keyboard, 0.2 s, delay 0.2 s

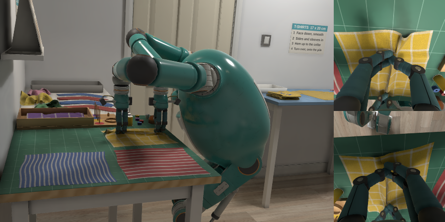R -9 386 1365, 1 100 -2, 32 -2 -95, 0, tips 0 -5 141, 12 -3 142, -12 -6 143. L -159 385 1325, 0 100 -1, -32 1 95, 0, tips 0 6 142, 12 0 145, -12 -4 144. Base. Camera 412, 1 22 98, 100 -6 0

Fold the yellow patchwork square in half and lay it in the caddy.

R> r7 thumb 0 1 -1 index 0 -1 0 L> r7
